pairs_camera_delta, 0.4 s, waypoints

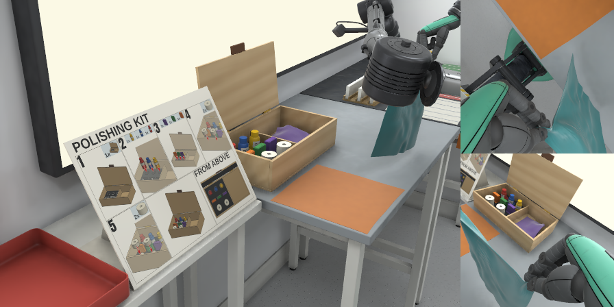R 551 -254 1435, -12 99 12, -96 -15 22, 0, tips 15 44 125, 24 50 125, 6 51 126, -10 43 56, -22 42 51. L 423 -178 1273, 63 20 75, 7 -98 20, 0, tips 15 -42 124, 24 -49 125, 6 -49 126, -10 -43 56, -22 -42 51. Base. Camera 1439, 0 -91 -42

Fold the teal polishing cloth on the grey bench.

R: position x=+16 y=+14 z=-5 rotation rx=-0.9 ry=-2.3 rz=-3.0 thumb thumb_x=+1 thumb_y=+12 thumb_z=-4 index index_x=-2 index_y=-7 index_z=-2 middle middle_x=-1 middle_y=-7 middle_z=-3 ring ring_x=+0 ring_y=+0 ring_z=+0 little little_x=+0 little_y=+0 little_z=+0 | L: position x=+16 y=+14 z=-5 rotation rx=-0.1 ry=+0.2 rz=-0.1 thumb thumb_x=+1 thumb_y=-10 thumb_z=-3 index index_x=-2 index_y=+5 index_z=-2 middle middle_x=+0 middle_y=+4 middle_z=-2 ring ring_x=+0 ring_y=+0 ring_z=+0 little little_x=+0 little_y=+0 little_z=+0 | base forward=+0 left=+0 turn_left=+0.0
